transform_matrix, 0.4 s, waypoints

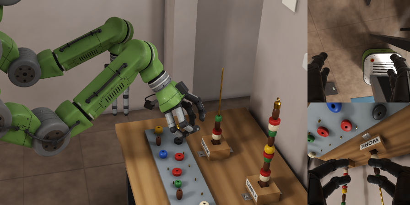R 583 -52 106, 59 -29 -75, 44 90 0, 34, tips 18 -25 131, 18 25 131, -18 24 130, -18 -24 131. L 382 271 4, 0 0 -100, -5 -100 0, 126, tips 18 74 147, 18 -74 147, -18 -74 147, -18 74 147. Base. Camera 384 -1051 843, 7 84 -54, 100 -8 0
right matrix: -0.675 0.443 0.590 0.583 0.336 0.897 -0.288 -0.052 -0.657 0.004 -0.754 0.106; gripper: 0.034; thumb: 0.018 -0.025 0.131; index: 0.018 0.025 0.131; middle: -0.018 0.024 0.130; ring: -0.018 -0.024 0.131
left matrix: 0.999 -0.051 0.002 0.382 -0.051 -0.999 0.001 0.271 0.002 -0.001 -1.000 0.004; gripper: 0.126; thumb: 0.018 0.074 0.147; index: 0.018 -0.074 0.147; middle: -0.018 -0.074 0.147; ring: -0.018 0.074 0.147
base: 0.000 0.000 0.000

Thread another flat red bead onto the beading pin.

right matrix: -0.578 0.647 0.497 0.540 0.488 0.762 -0.425 -0.136 -0.654 -0.003 -0.756 0.058; thumb: 0.018 -0.026 0.131; index: 0.018 0.025 0.130; middle: -0.018 0.025 0.130; ring: -0.018 -0.024 0.130
left matrix: 0.999 -0.051 0.002 0.383 -0.051 -0.999 0.003 0.271 0.002 -0.003 -1.000 0.004
